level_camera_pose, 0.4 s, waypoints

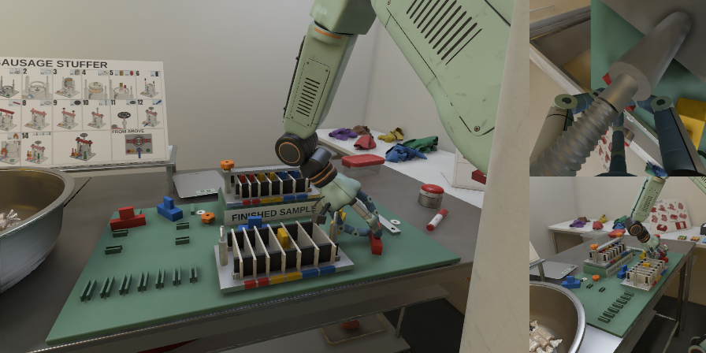R 241 313 517, 68 72 -17, -11 33 94, 25, tips 0 -24 146, 11 6 142, -21 13 146. Base. Camera 1225, 1 35 94, 100 -2 0
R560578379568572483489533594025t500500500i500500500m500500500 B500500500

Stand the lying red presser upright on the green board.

R560578379568572483489533594034t500495500i504502500m496502500
